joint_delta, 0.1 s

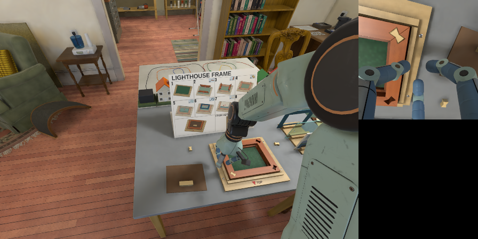R joints 9 14 124 9 40 -87, 344 -35 71, -9 9 -99, 32 95 6, 28, tips 0 -22 146, 19 11 147, -19 11 146. Torso joints 260. Base. Camera 53 196 659, 69 -11 -72, -17 -99 0

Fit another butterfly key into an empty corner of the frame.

R445537452482484594501t500500500i501500500m500500500 B500500500
